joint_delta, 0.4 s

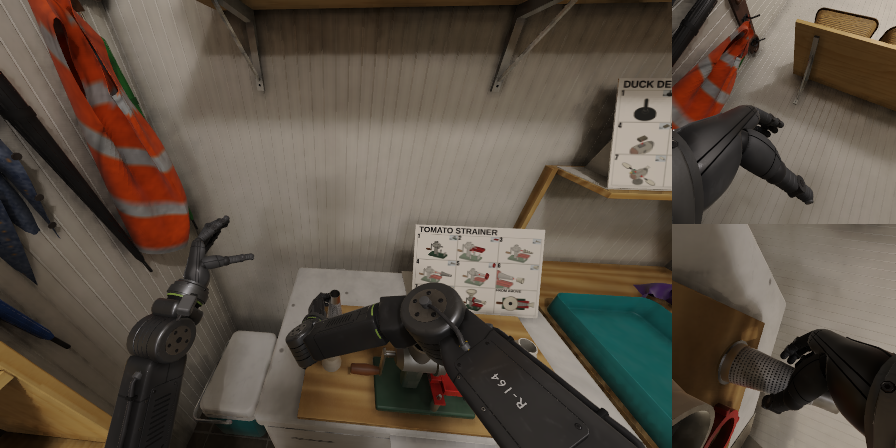R joints 77 -9 -126 71 -159 78 -124, 571 48 87, 53 -64 -55, 77 64 0, 55, tips 13 6 105, 18 73 105, 4 74 105, -11 74 102, -23 73 92. L joints -1 14 13 133 34 -24 51, 508 244 400, 77 -64 0, -53 -64 -55, 81, tips 13 10 103, 18 -89 104, 3 -90 105, -11 -90 102, -24 -88 86. Torso joints 844. Base. Camera 143 8 684, 84 6 -55, 7 -100 0

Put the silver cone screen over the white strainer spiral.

R488509508492482494493499t500500500i500500500m500499500r500500500l499503499 L502499501501499497501500t500500500 T499 B500500500
